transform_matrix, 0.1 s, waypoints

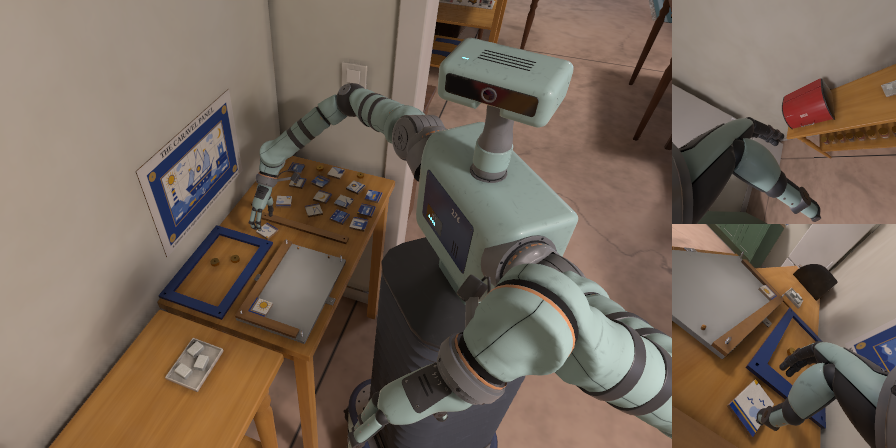R 381 -491 62, 0 1 -100, 72 69 0, 56, tips 12 5 105, 18 73 105, 4 73 105. L 378 413 575, 0 0 -100, -100 0 0, 81, tips 13 10 103, 18 -89 104, 3 -90 105. Base. Camera 511 601 1092, -23 -68 -70, -95 31 0
right matrix: -0.693 0.721 -0.003 0.381 0.721 0.693 0.007 -0.491 0.007 0.002 -1.000 0.062; gripper: 0.056; thumb: 0.012 0.005 0.105; index: 0.018 0.073 0.105; middle: 0.004 0.073 0.105
left matrix: -0.001 -1.000 0.001 0.378 -1.000 0.001 -0.001 0.413 0.001 -0.001 -1.000 0.575; gripper: 0.081; thumb: 0.013 0.010 0.103; index: 0.018 -0.089 0.104; middle: 0.003 -0.090 0.105
base: 0.000 0.000 0.000

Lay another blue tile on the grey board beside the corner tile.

right matrix: -0.619 0.785 -0.002 0.379 0.785 0.619 0.008 -0.500 0.007 0.004 -1.000 0.059; gripper: 0.055
left matrix: 0.000 -1.000 0.000 0.378 -1.000 0.000 -0.001 0.415 0.001 0.000 -1.000 0.575
base: 0.001 0.000 0.000
